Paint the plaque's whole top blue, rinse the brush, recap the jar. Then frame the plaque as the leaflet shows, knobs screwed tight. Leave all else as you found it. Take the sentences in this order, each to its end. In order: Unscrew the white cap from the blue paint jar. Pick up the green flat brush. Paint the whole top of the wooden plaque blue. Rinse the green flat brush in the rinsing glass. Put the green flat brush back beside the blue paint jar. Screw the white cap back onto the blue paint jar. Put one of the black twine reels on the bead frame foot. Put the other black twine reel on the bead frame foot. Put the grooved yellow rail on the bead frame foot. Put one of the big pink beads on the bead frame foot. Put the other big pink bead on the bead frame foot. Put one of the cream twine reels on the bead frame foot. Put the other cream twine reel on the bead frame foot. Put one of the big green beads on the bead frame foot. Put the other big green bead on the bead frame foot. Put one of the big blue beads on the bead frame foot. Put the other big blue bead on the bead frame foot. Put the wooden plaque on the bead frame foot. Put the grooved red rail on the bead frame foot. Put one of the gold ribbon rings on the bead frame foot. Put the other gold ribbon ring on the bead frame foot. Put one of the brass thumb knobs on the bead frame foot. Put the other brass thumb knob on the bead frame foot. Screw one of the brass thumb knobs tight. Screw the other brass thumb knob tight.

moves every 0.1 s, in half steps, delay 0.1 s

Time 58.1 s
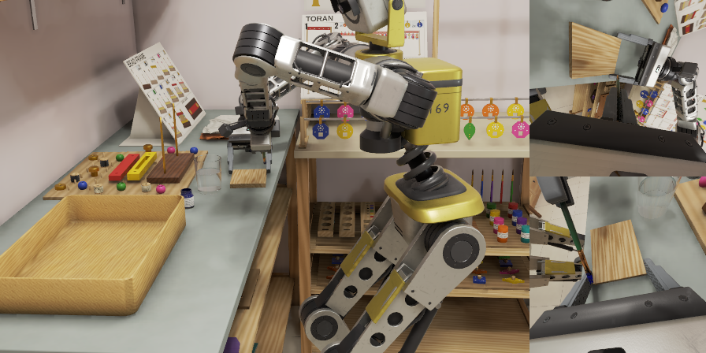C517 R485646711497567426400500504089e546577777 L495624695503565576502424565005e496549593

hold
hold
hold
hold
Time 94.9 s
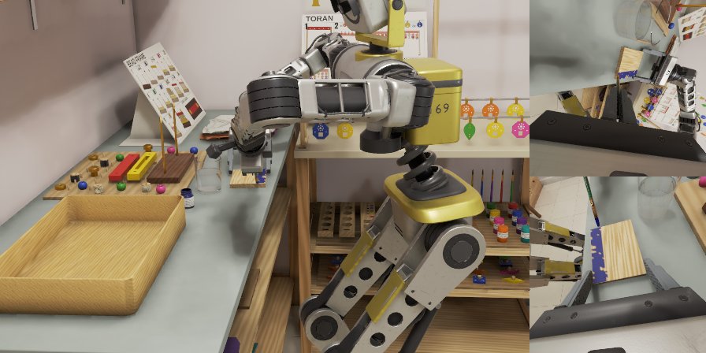C517 R485646711497567426400500504089e546577777 L490627664503564577502423564005e502564556

L499496542
L497500571
L496500592
L498502602
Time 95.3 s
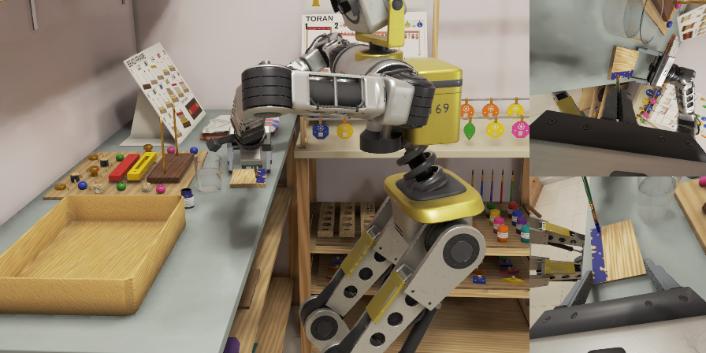C517 R485646711497567426400500504089e546577777 L489626675504564576502423564005e496560571

L498504599
L497508574
L499512542
L498510514
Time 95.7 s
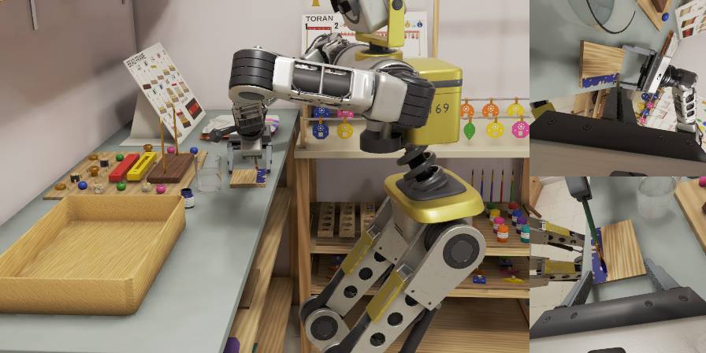C517 R485646711497567426400500504089e546577777 L489627694503564576502424564005e493559589

L498506496
L498502485
L499502477
L499502475
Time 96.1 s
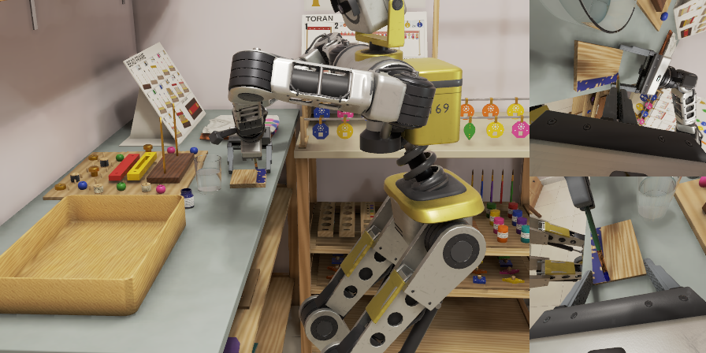C517 R485646711497567426400500504089e546577777 L489628693503563577502422563005e493559586

L499502477
L499502477
L501502476
L499502477
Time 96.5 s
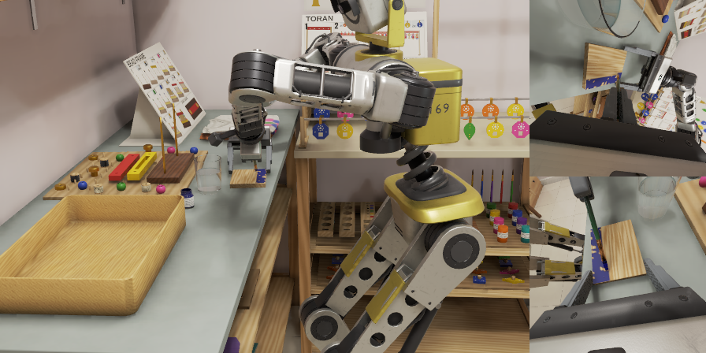C517 R485646711497567426400500504089e546577777 L489628688503563578502422563005e493560581

L499502477
L499502477
L499502477
L501502479
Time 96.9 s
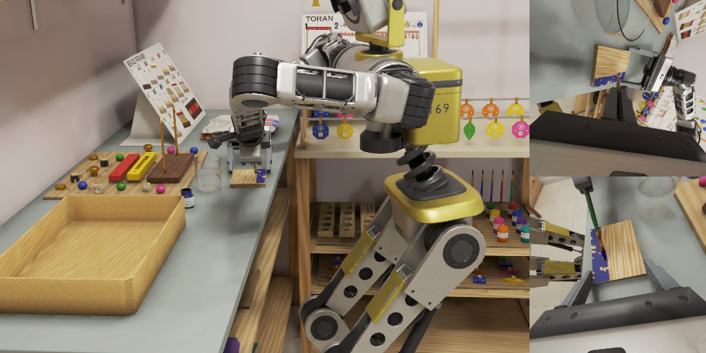C517 R485646711497567426400500504089e546577777 L489628684503563578502422563005e494561576

L499502477
L498504479
L499504480
L501502479
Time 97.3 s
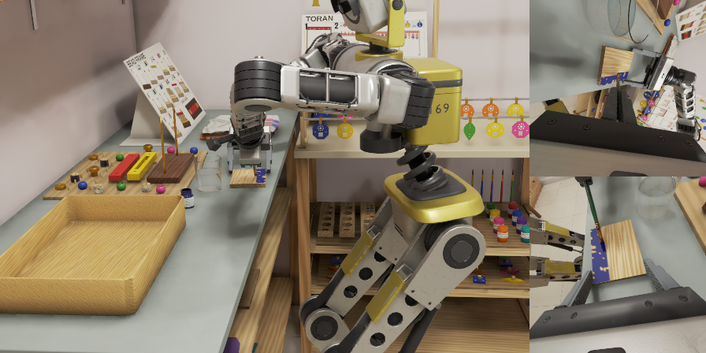C517 R485646711497567426400500504089e546577777 L489628679503563578502422563005e495562571

L499502477
L499502477
L499502477
L499502477
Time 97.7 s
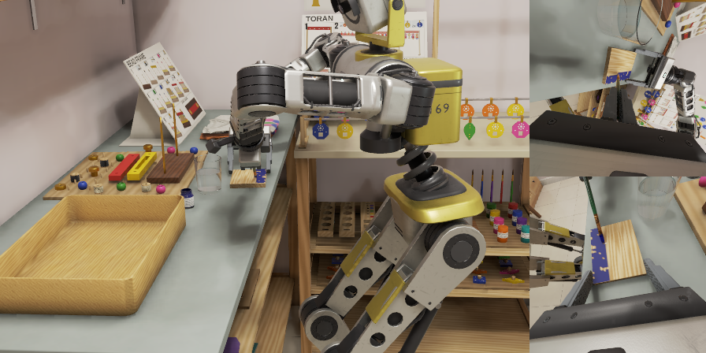C517 R485646711497567426400500504089e546577777 L489628674503563578502422563005e497563566

L498502479
L499504477
L499504477
L499502477
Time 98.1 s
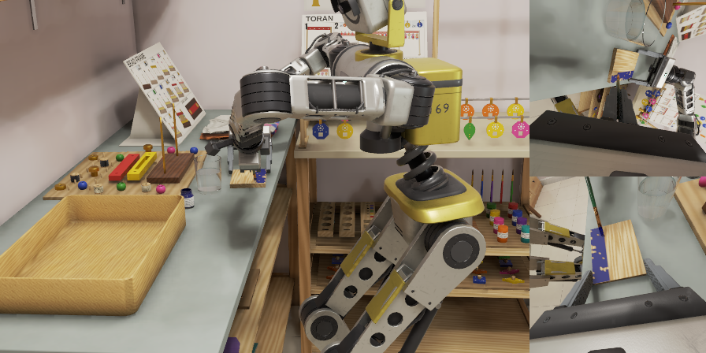C517 R485646711497567426400500504089e546577777 L488628670503563578502422562005e499565561

L498502479
L498502479
L498500479
L501492484
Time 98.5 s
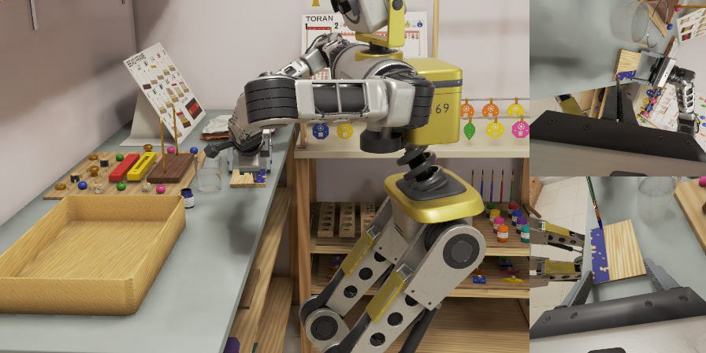C517 R485646711497567426400500504089e546577777 L488628665503563578502422563005e501567556

L500484492
L499486499
hold
hold
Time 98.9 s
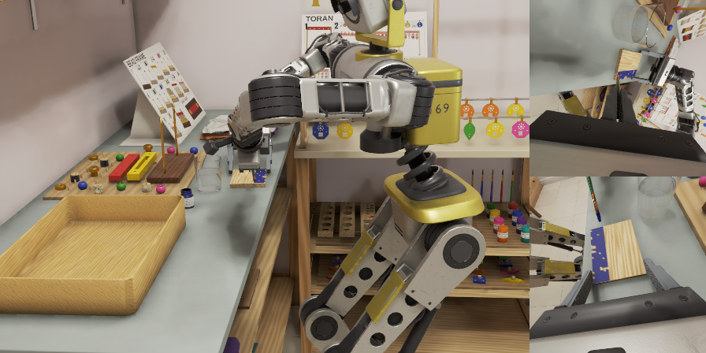C517 R485646711497567426400500504089e546577777 L488625663503564576502424564005e502565555

hold
hold
hold
hold
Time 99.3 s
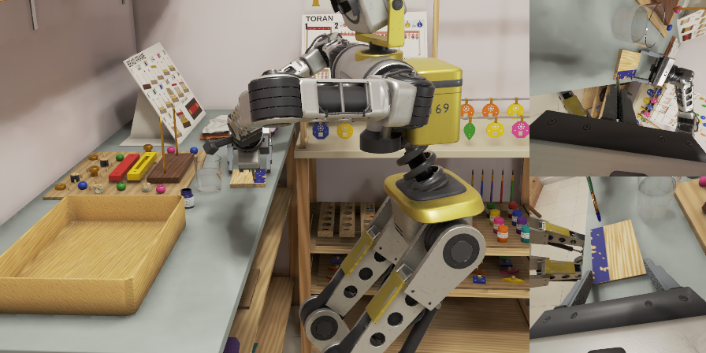C517 R485646711497567426400500504089e546577777 L488625663503564577502423564005e502565555

L499500521
L499500545
L498502572
L497502591
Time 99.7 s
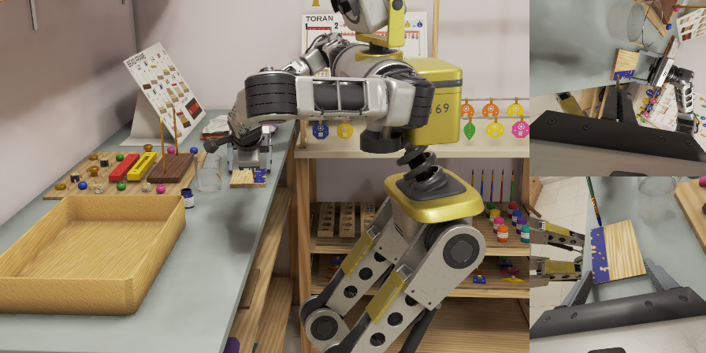C517 R485646711497567426400500504089e546577777 L488625670503564577502423564005e497563565

L496502601
L499502598
L500508574
L499514542
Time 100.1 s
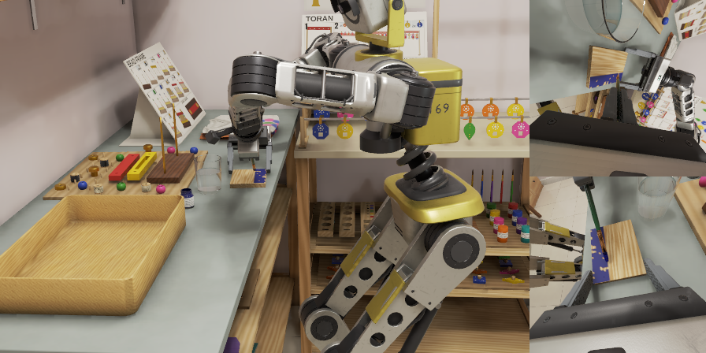C517 R485646711497567426400500504089e546577777 L488626692504564576502424564005e493560586

L498510514
L498506496
L498502485
L499502477
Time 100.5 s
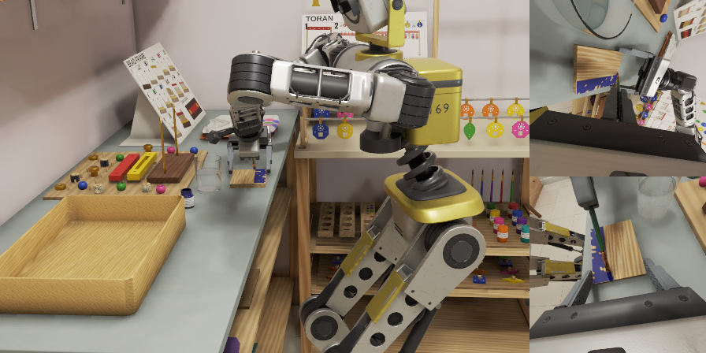C517 R485646711497567426400500504089e546577777 L488628694503563578502422563005e492561587

L499502475
L499502477
L501504479
L499504477
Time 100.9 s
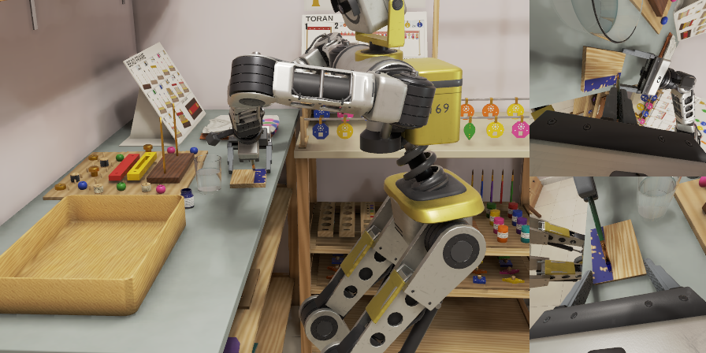C517 R485646711497567426400500504089e546577777 L487628689503563578502422563005e493561582

L499502477
L499502477
L499502477
L499504477
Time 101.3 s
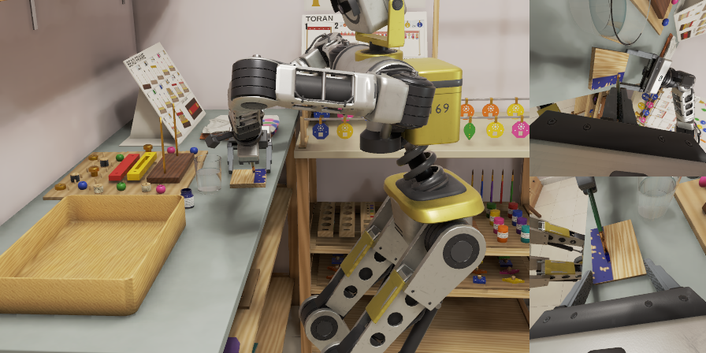C517 R485646711497567426400500504089e546577777 L487628685503563577502422563005e494562577

L499504477
L499502477
L499502477
L499502477
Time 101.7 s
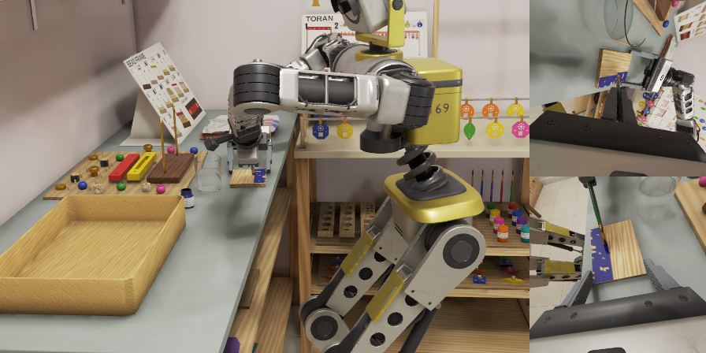C517 R485646711497567426400500504089e546577777 L487628680503563578502422563005e495563572

L499502477
L501502479
L501502479
L498502479
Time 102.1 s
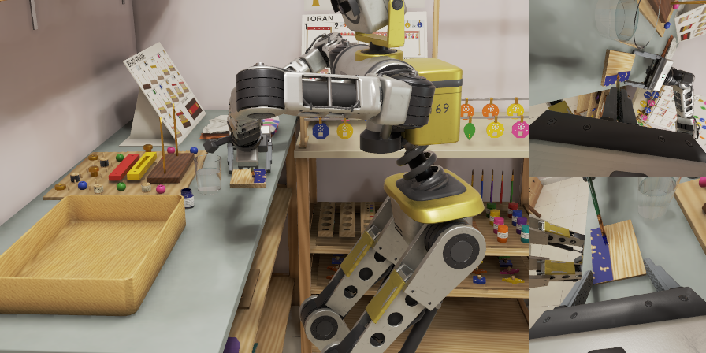C517 R485646711497567426400500504089e546577777 L487628676503563578502422563005e496564567

L498504479
L499502477
L499502477
L499502477
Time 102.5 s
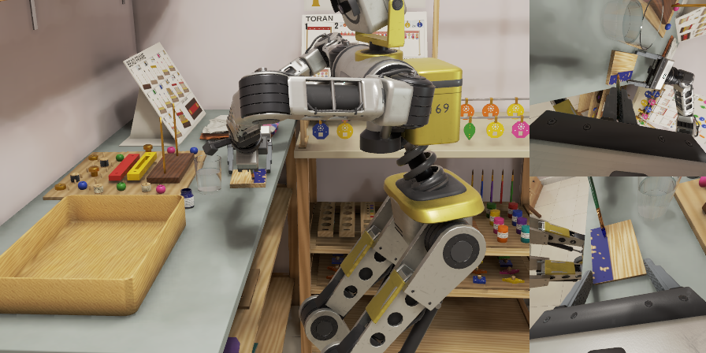C517 R485646711497567426400500504089e546577777 L487628671503563578502422563005e498566562

L498502479
L499504477
L499504477
L498500479
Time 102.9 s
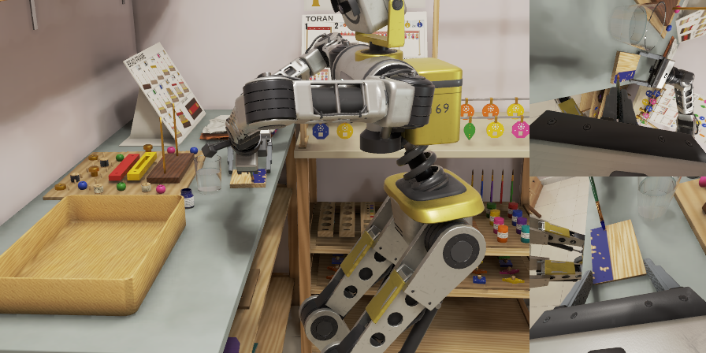C517 R485646711497567426400500504089e546577777 L487628666503563578502422562005e500568557

L498492485
L498484493
L500484500
hold
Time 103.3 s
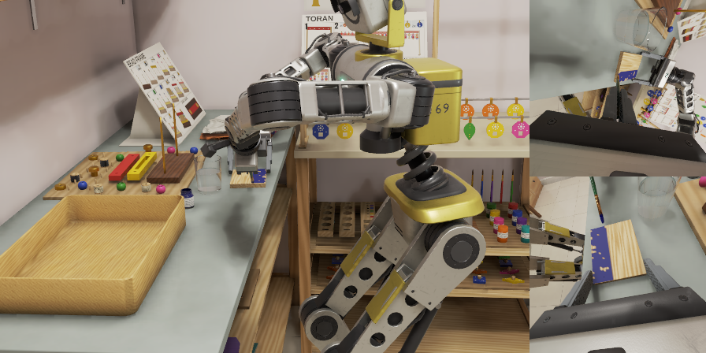C517 R485646711497567426400500504089e546577777 L487626663503564576502424564005e502565556

hold
hold
hold
hold
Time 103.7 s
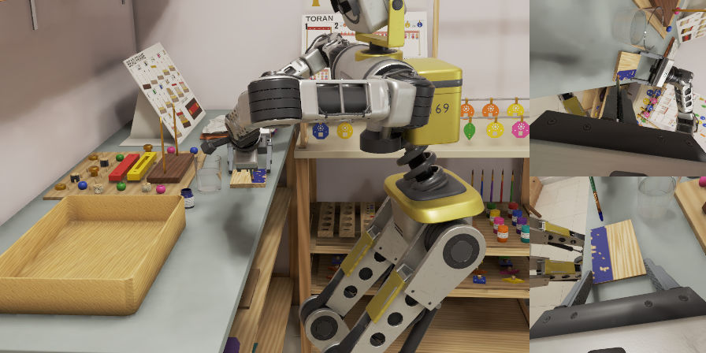C517 R485646711497567426400500504089e546577777 L487625664503564577502423564005e502566555

hold
hold
hold
hold
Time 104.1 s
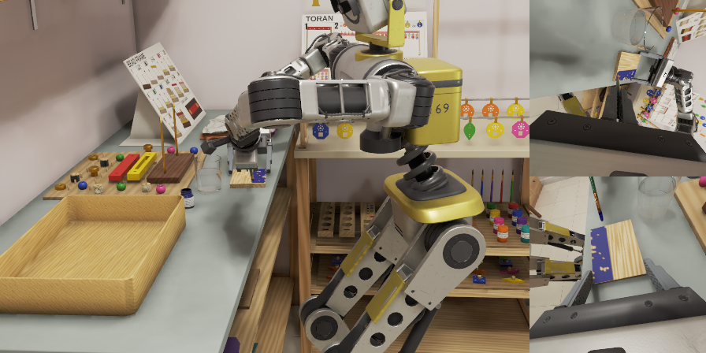C517 R485646711497567426400500504089e546577777 L487625664503564577502423564005e502566555

hold
hold
hold
hold
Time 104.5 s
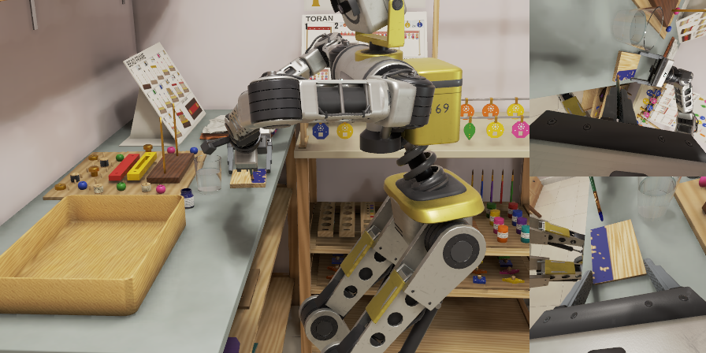C517 R485646711497567426400500504089e546577777 L487625664503564577502423564005e502566555

hold
hold
hold
hold
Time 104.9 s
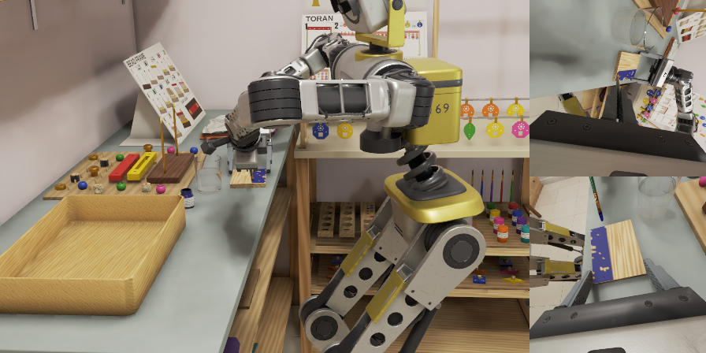C517 R485646711497567426400500504089e546577777 L487625664503564577502423564005e502566555

hold
hold
hold
hold
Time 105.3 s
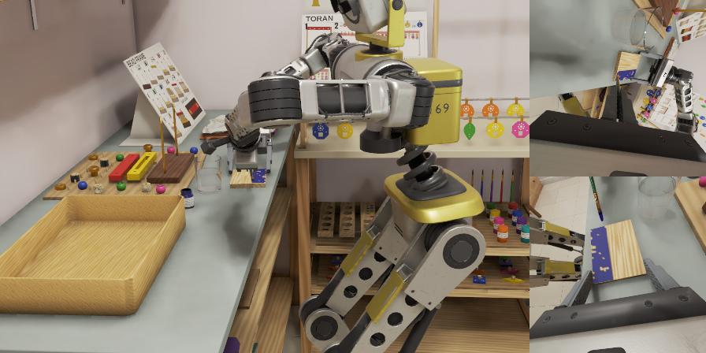C517 R485646711497567426400500504089e546577777 L487625664503564577502423564005e502566555

hold
hold
hold
hold
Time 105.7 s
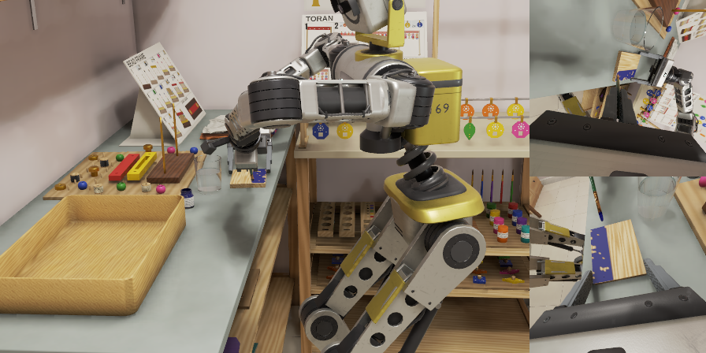C517 R485646711497567426400500504089e546577777 L487625664503564577502423564005e502566555

hold
hold
L494486497497500500500
L489472495494500500500
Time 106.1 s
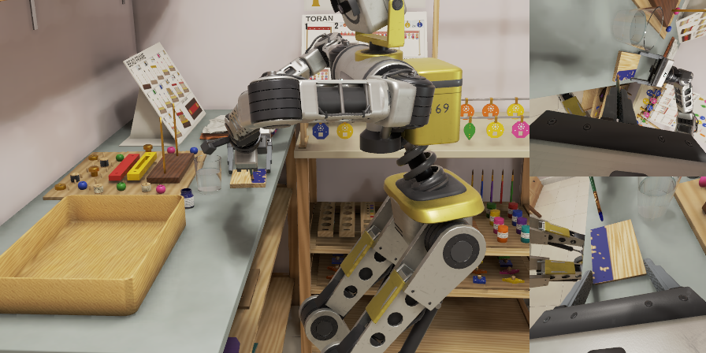C517 R485646711497567426400500504089e546577777 L487625663503564576502424564005e502565555

L471466490483500501500
L453466483475500501500
L446466479469500501500
L444464478466500501500
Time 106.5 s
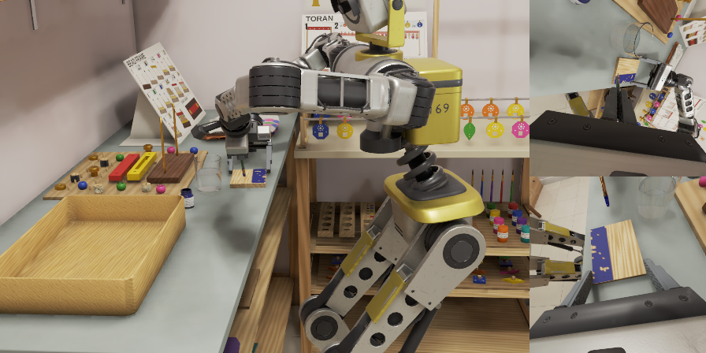C517 R485646711497567426400500504089e546577777 L479618661503575566502434575005e501557560

L441462478466500501500
L438464478466500501500
L438470475466500501500
L438478475466500501500
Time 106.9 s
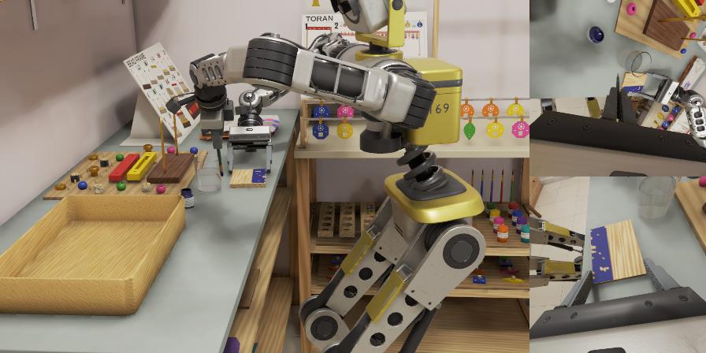C517 R485646711497567426400500504089e546577777 L466609656502589545503455589005e499548571

L438486475466500501500
L440494477470500502500
L453498483479500502500
L467504488485498502500
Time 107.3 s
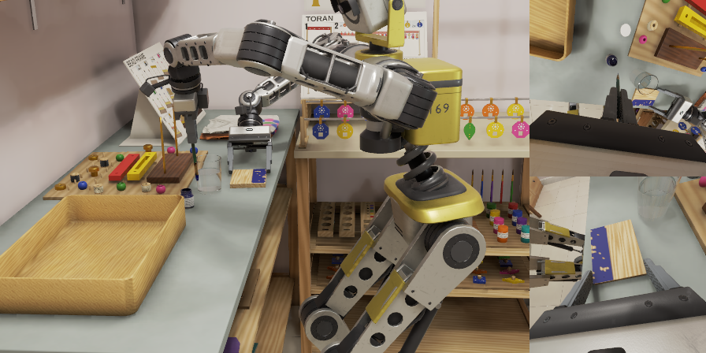C517 R485646711497567426400500504089e546577777 L452607650502597523503477597005e497547583

L483516495
L494528503497500500500
L500538506
L500542508
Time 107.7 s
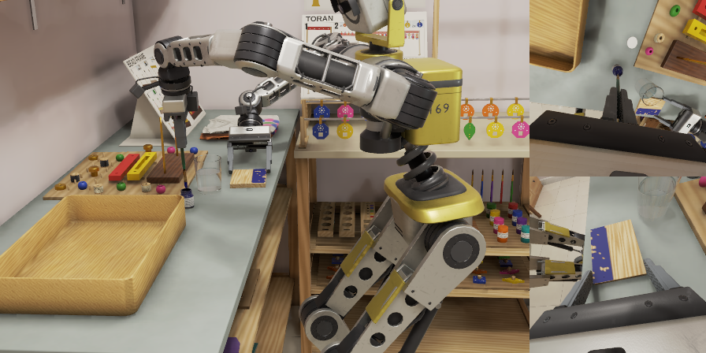C517 R485646711497567426400500504089e546577777 L449612650501598517503483598005e496549587

L502540507
L500530506
L500518503
L500504500
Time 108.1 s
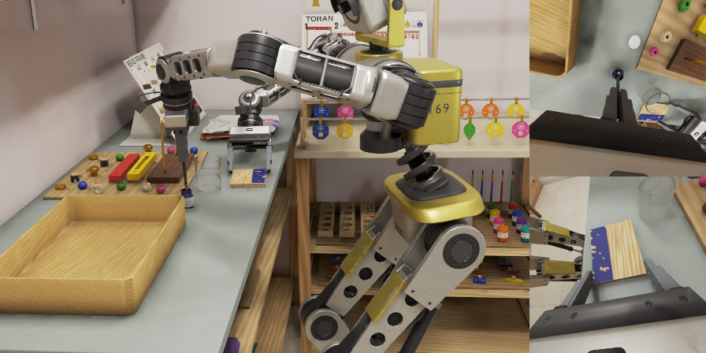C517 R485646711497567426400500504089e546577777 L449619651501598517503483598005e495553587

L500486497
L498472496
L500462494
L501458493
